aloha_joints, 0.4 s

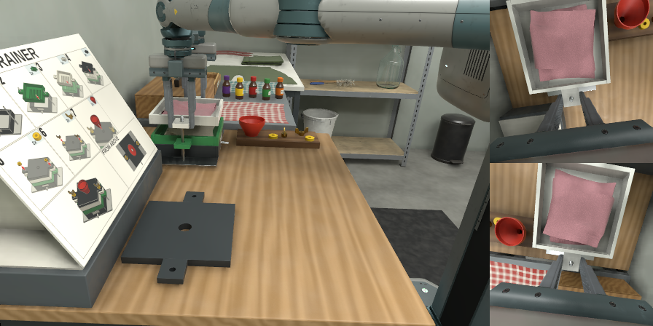R joints 87 38 -90 69 90 -86 -59, 740 -303 117, 1 0 -100, 100 0 1, 40. L joints 89 -12 -95 35 93 -87 -43, 742 -72 114, -1 0 -100, -100 0 1, 40. Torso joints 686. Base. Camera 583 792 406, 0 -91 -42, -100 -1 3
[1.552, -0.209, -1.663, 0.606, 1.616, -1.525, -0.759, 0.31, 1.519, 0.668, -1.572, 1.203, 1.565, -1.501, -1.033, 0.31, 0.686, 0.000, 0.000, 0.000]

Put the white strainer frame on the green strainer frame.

[1.544, -0.202, -1.667, 0.626, 1.604, -1.510, -0.747, 0.22, 1.509, 0.661, -1.574, 1.191, 1.564, -1.499, -1.034, 0.22, 0.686, 0.000, 0.000, 0.000]
